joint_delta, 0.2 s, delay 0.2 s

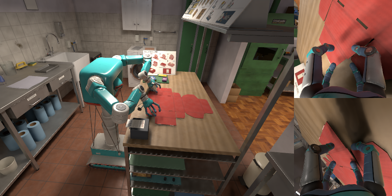R joints 65 59 -64 131 39 -98 -16, 475 -249 32, 62 -21 -75, -1 96 -27, 60, tips 0 -37 123, 34 0 122, 0 37 123, -37 0 123. L joints 88 42 -86 122 -131 98 5, 472 143 31, 63 22 -75, 2 -96 -26, 60, tips 0 37 123, 36 0 123, 0 -36 123, -35 0 122. Torso joints 375. Base. Camera 479 -1111 688, -7 85 -52, 100 10 3

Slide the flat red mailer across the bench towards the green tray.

R494464489572492420572501t500500500i514500502m500501500r500500500 L485525496589496529548501t500501500i500500500m500500500r483500502
